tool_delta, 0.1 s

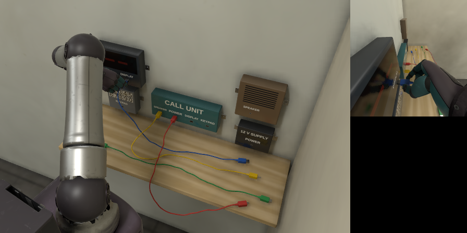R -197 769 1027, 42 77 48, 79 -5 -61, 5, tips 16 33 124, 15 62 126, 7 45 65, -10 42 57, -22 42 52. Base. Camera 990, 1 67 74, 100 -1 0

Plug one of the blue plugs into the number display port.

R503499502500500500495t501506499i501494499m500500500r500500500l501499500
